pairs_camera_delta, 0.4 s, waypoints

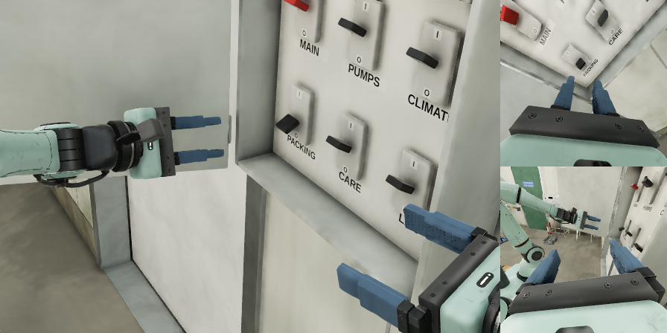R 132 81 636, -67 -33 67, 72 -51 47, 94. L -57 -42 947, 84 -10 53, 9 99 5, 36. Camera 1653, 3 -87 -49

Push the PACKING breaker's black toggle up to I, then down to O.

R: position x=+0 y=+1 z=+0 | L: position x=+58 y=-7 z=+39 rotation rx=+21.0 ry=-3.8 rz=+15.0
